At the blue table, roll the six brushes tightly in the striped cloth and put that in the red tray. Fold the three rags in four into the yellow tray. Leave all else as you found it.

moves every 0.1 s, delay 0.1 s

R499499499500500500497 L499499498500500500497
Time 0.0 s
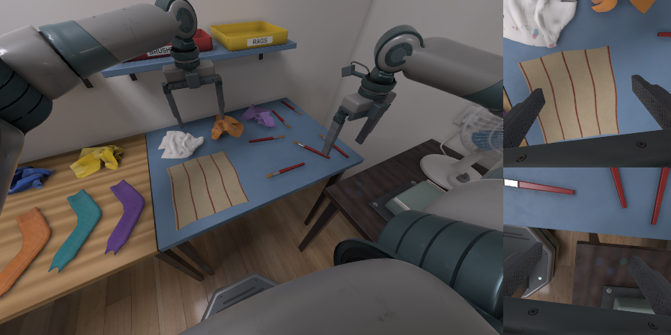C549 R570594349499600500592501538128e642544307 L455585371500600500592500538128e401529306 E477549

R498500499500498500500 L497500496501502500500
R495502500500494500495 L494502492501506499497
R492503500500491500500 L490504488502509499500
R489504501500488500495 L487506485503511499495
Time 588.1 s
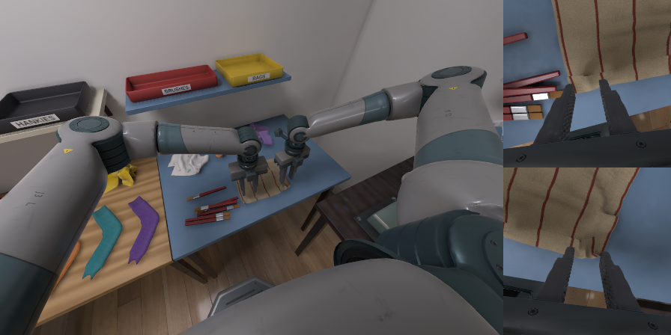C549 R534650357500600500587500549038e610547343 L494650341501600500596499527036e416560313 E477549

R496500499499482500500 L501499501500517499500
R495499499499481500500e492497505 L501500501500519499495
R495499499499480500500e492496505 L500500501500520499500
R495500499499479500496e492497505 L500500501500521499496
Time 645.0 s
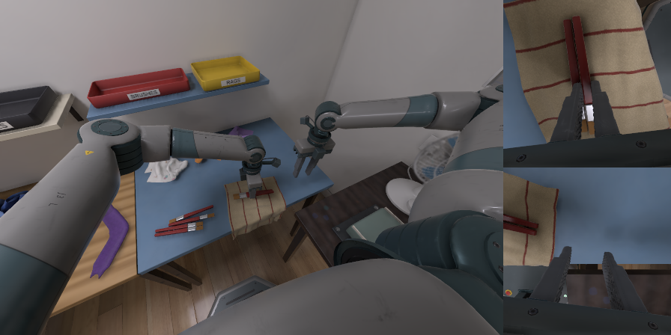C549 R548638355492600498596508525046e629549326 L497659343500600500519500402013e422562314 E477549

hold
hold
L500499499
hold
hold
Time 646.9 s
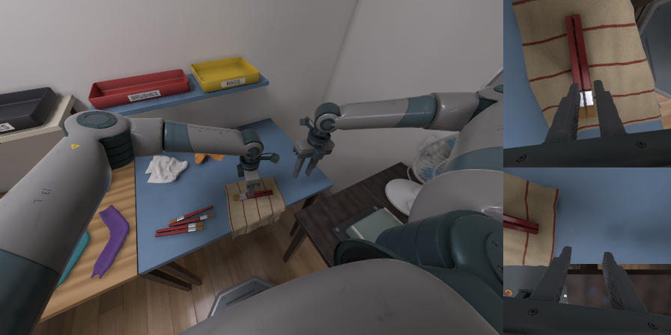C549 R548639355492600498596508525046e629550326 L494653342500600500519500402021e419557313 E477549

L450494474
L450495474500498500500e451492484
L454499475e456494483
L458502477499499500500e461497483
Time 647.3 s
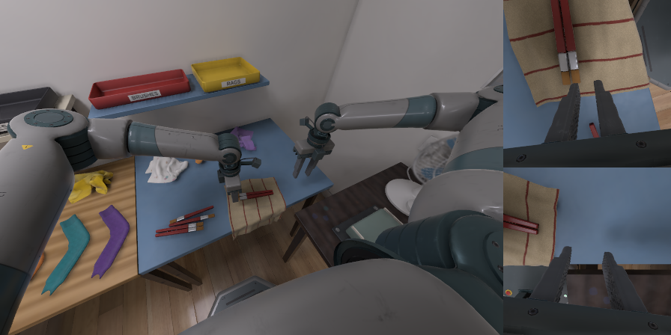C549 R548639355492600498596508525046e629550326 L477650334500600501521501402021e401554309 E477549

L461505479499499500500e464499483
L462507479499498500500
L464509480
L467510482
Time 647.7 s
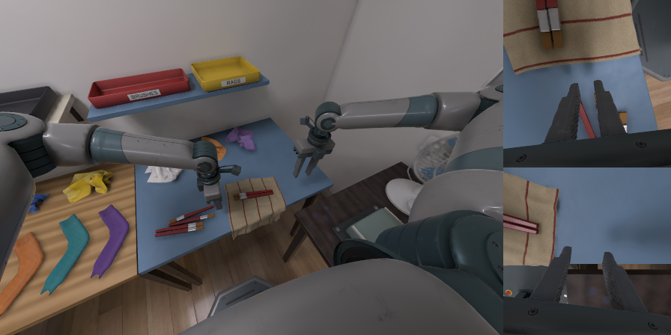C549 R548638355492600498596508525046e629549326 L463651327500600500523500403021e387552302 E477549

L472508485500499500500
L478507488
L487504492
hold
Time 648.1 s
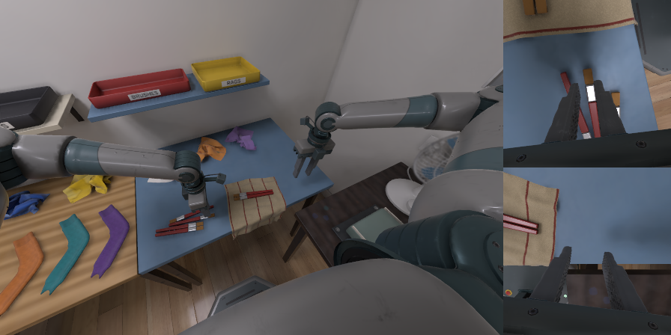C549 R548638356492600498596508525046e629550326 L452655321501600500525500403021e378554296 E477549

hold
hold
L500503499
L499507499
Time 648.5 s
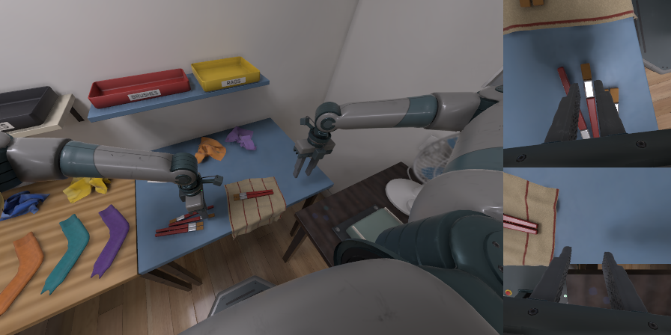C549 R548638356492600498596508525046e629550326 L451655320500600500525500403021e377554295 E477549

L499512499
L500514499
L500513499
L500510499
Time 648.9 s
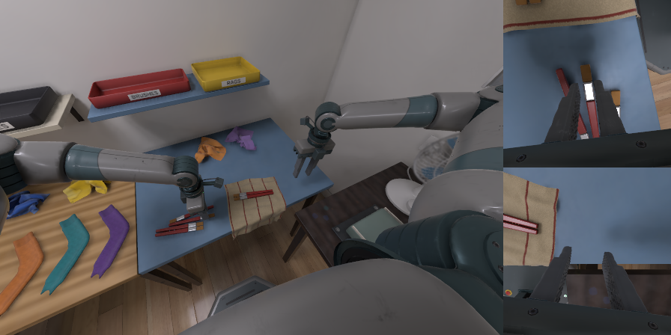C549 R548638356492600498596508525046e629550326 L451659321500600500525500403021e377557296 E477549

L500506499
hold
hold
hold
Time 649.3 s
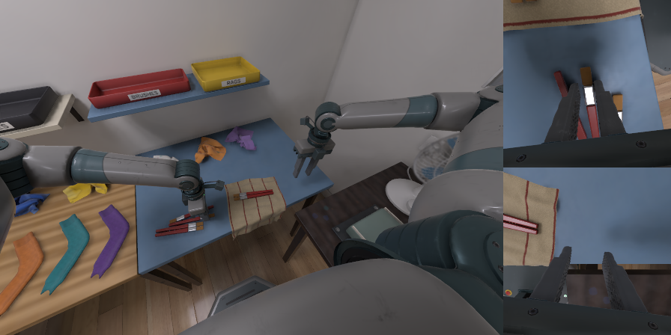C549 R548638355492600498596508525046e629550326 L451662321500600500525500403021e378559296 E477549

L500499499500500500492
hold
L500499499500500500493
hold
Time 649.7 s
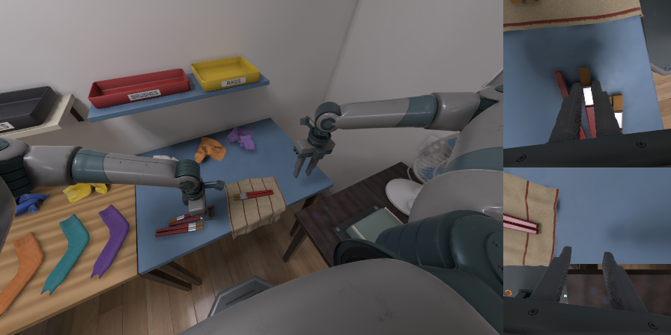C549 R548638356492600498596508525046e629550326 L451662321500600500525500403015e378559296 E477549

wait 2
L500494499e503495502
L500489499e502489502
L501484499e500486501
L501482499e501487501
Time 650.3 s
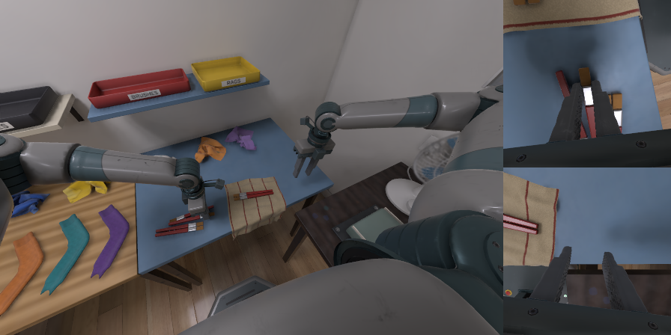C549 R548638355492600498596508525046e629549326 L451660321500600500525500403015e378557296 E477549

L502481500e501488501
L503483500e502491502
L509486502
L516488505
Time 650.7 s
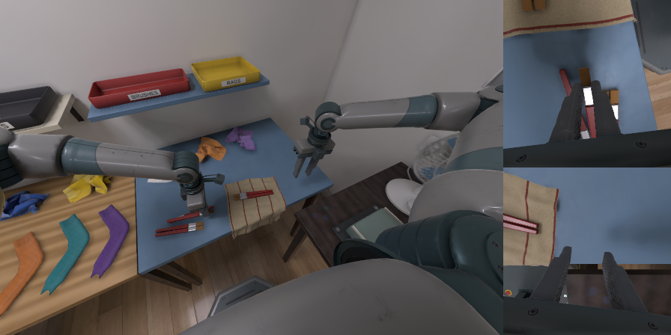C549 R548638356492600498596508525046e629550326 L452654321500600500525500403015e378553296 E477549

L528490509500501500500
L538491513
L546492516500502500500
L550493517
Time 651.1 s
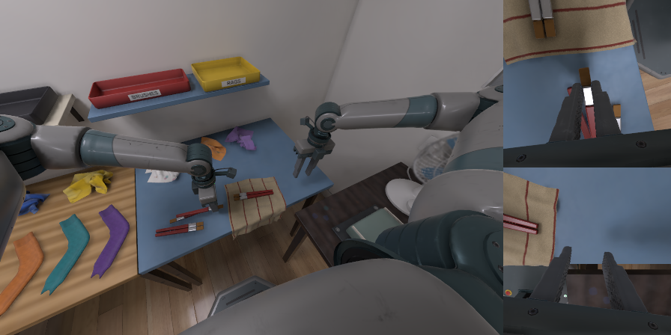C549 R548639356492600498596508525046e629550326 L463651325500600499524499403015e386552301 E477549

L550495517501501500500e548503522
L549496516501501500500e547502519
L545498516e545502516
L543499515501501499500
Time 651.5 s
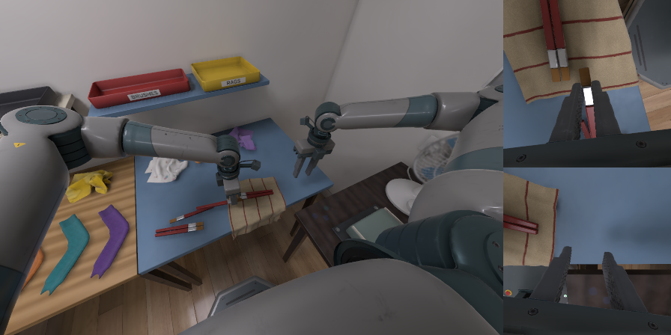C549 R548638355492600498596508525046e629549326 L481649331499600499522499402015e402552309 E477549

L543501515501501499500
L544503515
L544504515501501500500
L542505514501501500500
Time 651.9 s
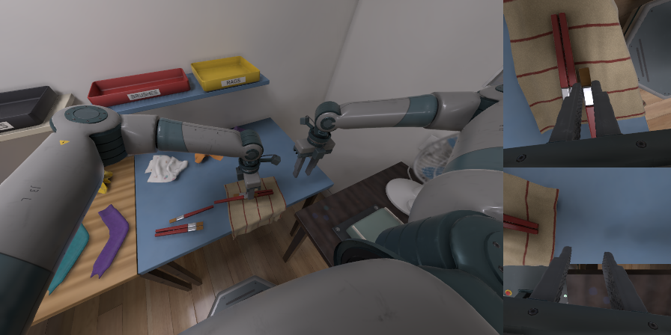C549 R548638355492600498596508525046e629549326 L497650337500600499521499402015e418554313 E477549

L538505513
L532506511501501500500e535509502
L524506508e529508501
L517507505e521507500
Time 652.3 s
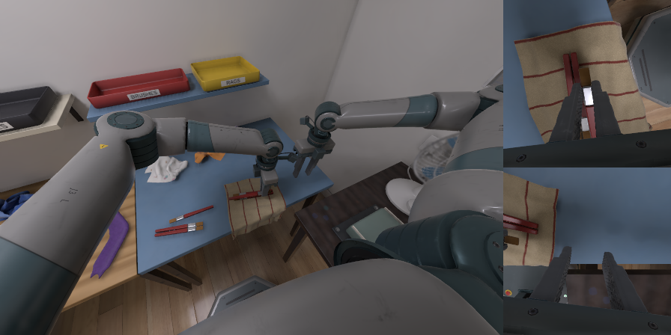C549 R548638355492600498596508525046e629550326 L510652342499600500520500402015e432559315 E477549

L509508502e513507500
L503509500
L500510499
L500511498
